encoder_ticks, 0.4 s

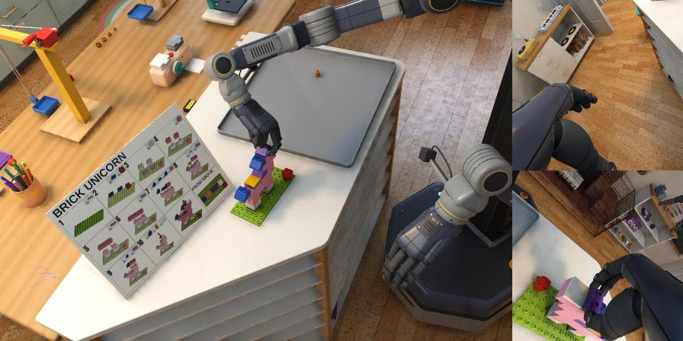R joints 33 73 -59 39 94 -101 -116, 582 -248 163, 19 11 -98, -45 89 1, 26, tips 15 28 123, 24 69 125, 6 69 124, -10 43 56, -22 41 51. L joints 46 52 -52 108 35 -98 26, 515 232 236, 0 0 -100, -100 0 0, 96, tips 15 12 123, 21 -106 124, 4 -106 125, -13 -107 122, -28 -104 102. Torso joints 572. Base. Camera 909 553 1139, -22 -59 -78, -86 49 -14
2427,2874,1378,2496,3120,903,726,26,15,28,123,24,69,125,6,69,124,-10,43,56,-22,41,51,2570,2644,1458,3272,2443,929,2346,96,15,12,123,21,-106,124,4,-106,125,-13,-107,122,-28,-104,102,572,0,0,2048

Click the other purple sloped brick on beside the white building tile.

2409,2870,1376,2458,3113,914,701,11,18,55,113,22,54,120,5,55,119,-10,42,56,-21,41,51,2566,2647,1458,3265,2443,932,2345,96,15,12,123,21,-106,124,4,-106,125,-13,-107,122,-28,-104,102,572,0,0,2048
